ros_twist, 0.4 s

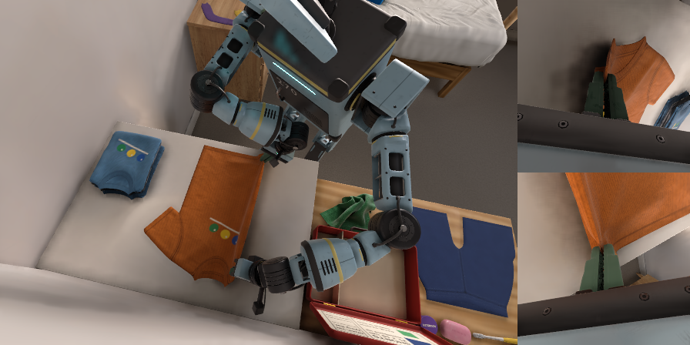R 286 31 47, 26 -37 -89, 44 -77 45, 3. L 641 257 61, 33 -45 -83, 41 -73 55, 4. Base. Camera 670 333 915, -34 -28 -90, -71 70 5

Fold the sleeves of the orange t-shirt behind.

right_twist: {linear: {x: -0.014, y: 0.025, z: -0.026}, angular: {x: -0.06, y: 0.02, z: 0.05}}
right_gripper: {position: 0.000}
left_twist: {linear: {x: -0.024, y: 0.038, z: -0.044}, angular: {x: -0.06, y: 0.01, z: 0.03}}
left_gripper: {position: 0.000}
cmd_vel: {linear: {x: 0.000, y: 0.000}, angular: {z: 0.000}}
